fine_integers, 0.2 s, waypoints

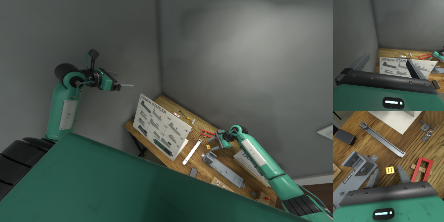R 506 -173 50, -24 49 -84, 89 45 1, 52. L 492 376 474, 77 -29 -57, -41 -91 -9, 110. Base. Camera 125 25 835, 57 19 -80, 32 -95 0
50573,-17302,4976,-13695,-22396,-4103,5245,49213,37554,47406,26038,-6230,13977,11000,0,0,0

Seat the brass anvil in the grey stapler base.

50508,-17101,4496,-13696,-22394,-4103,5245,49226,37550,47405,26042,-6229,13966,11000,2,17,4
